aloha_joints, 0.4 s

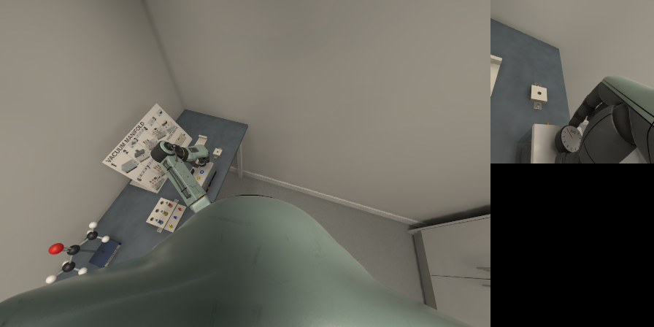R joints -45 20 93 -40 -108 75, 541 280 1000, 1 -2 -100, 72 -70 2, 27, tips 19 24 149, 20 84 149, 8 54 76, -14 52 67. Torso joints 784. Base. Camera 99 7 1749, 52 4 -86, 9 -100 0
[-0.784, 0.350, 1.619, -0.706, -1.880, 1.301, 0.23, 0.019, 0.024, 0.149, 0.020, 0.084, 0.149, 0.008, 0.054, 0.076, -0.014, 0.052, 0.067, 0.784, 0.000, 0.000, 0.000]

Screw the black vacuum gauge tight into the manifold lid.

[-0.696, 0.186, 1.855, -0.474, -1.558, 0.719, 0.27, 0.019, 0.020, 0.149, 0.020, 0.090, 0.150, 0.008, 0.052, 0.085, -0.014, 0.051, 0.074, 0.784, 0.000, 0.000, 0.000]
